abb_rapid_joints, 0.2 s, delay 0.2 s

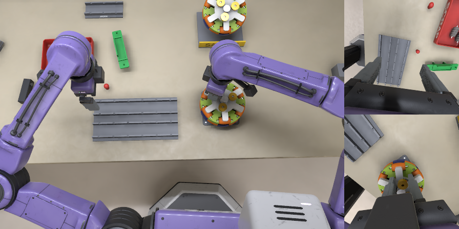R joints 116 14 75 87 -33 -100 31, 478 16 99, 0 0 -100, 93 -36 0, 32. L joints 115 74 90 107 -19 -144 6, 438 362 177, 0 0 -100, 100 8 0, 94. Torso joints 581. Base. Camera 142 132 963, 29 1 -96, 5 -100 0
T_ROB_R: MoveAbsJ [115.8,13.6,74.8,87.2,-33.3,-100.2,30.8], vmax, fine, tool0;
T_ROB_R: g_MoveTo 32.0;
T_ROB_L: MoveAbsJ [114.6,74.2,90.2,106.8,-19.1,-143.8,6.4], vmax, fine, tool0;
T_ROB_L: g_MoveTo 94.0;
Set_torso [580.6];
Set_base [0.0,0.0,0.0];

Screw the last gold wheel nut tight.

T_ROB_R: MoveAbsJ [110.5,14.9,80.9,88.3,-36.7,-105.4,7.3], vmax, fine, tool0;
T_ROB_L: MoveAbsJ [114.3,74.3,90.3,106.9,-19.4,-143.5,6.2], vmax, fine, tool0;
Set_torso [581.9];
Set_base [0.1,0.0,0.0];
